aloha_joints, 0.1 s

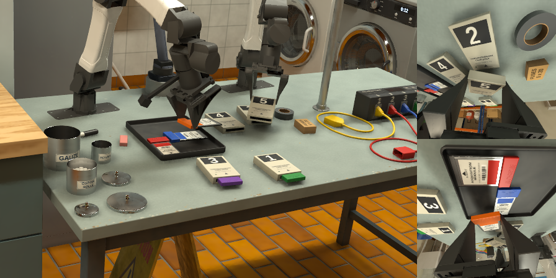R joints 14 15 97 63 65 -79, 393 -186 76, -2 42 -91, -100 -7 -1, 53. L joints 31 1 115 42 85 -14, 335 126 73, 27 -28 -92, 72 70 0, 70. Camera 1700 -1182 714, -71 59 -38, 60 79 10
[0.548, 0.022, 2.000, 0.732, 1.476, -0.236, 0.93, 0.239, 0.261, 1.698, 1.096, 1.141, -1.383, 0.70]

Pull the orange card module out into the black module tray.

[0.510, 0.136, 1.914, 0.634, 1.510, -0.153, 0.79, 0.173, 0.249, 1.747, 1.027, 1.110, -1.317, 0.64]
